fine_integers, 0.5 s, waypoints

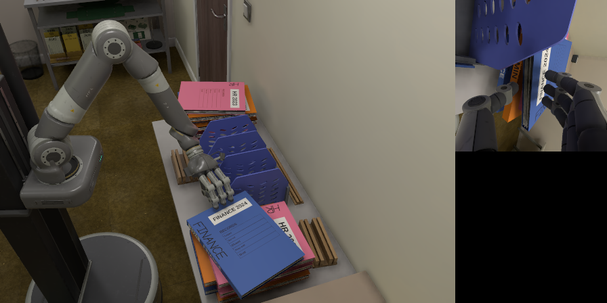R 587 -56 173, 43 -69 -59, 32 -49 81, 50, tips 0 -37 176, 30 35 178, 0 36 178, -30 35 178. Base. Camera 578 -915 1181, 3 74 -67, 100 -4 1
58730,-5644,17260,21274,6178,3068,4955,0,-3730,17558,3034,3468,17773,0,3555,17781,-3034,3483,17788,0,0,0

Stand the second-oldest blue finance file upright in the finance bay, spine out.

60202,-7698,16633,21283,6154,3069,5022,0,-3778,17567,3034,3508,17781,0,3595,17788,-3034,3523,17796,-1,0,-2
